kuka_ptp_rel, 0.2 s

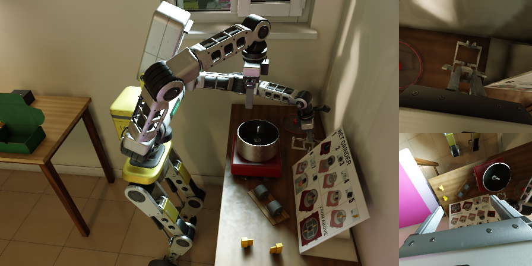R joints 155 7 -129 66 -24 102 -138, 399 -61 505, 0 0 -100, 0 100 0, 110. L joints 75 22 -69 49 -118 76 23, 661 220 117, 31 0 -95, -3 -100 -1, 22. Torso joints 420. Base. Camera 448 -844 1012, -21 73 -65, 97 23 -6

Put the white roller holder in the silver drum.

R: PTP_REL {A1 -0.03, A2 -0.03, A3 0.00, A4 -0.06, A5 0.00, A6 0.02, A7 -0.01}
L: PTP_REL {A1 3.02, A2 4.30, A3 1.36, A4 5.92, A5 4.56, A6 5.72, A7 -9.18}
L: GRIP(0.4)
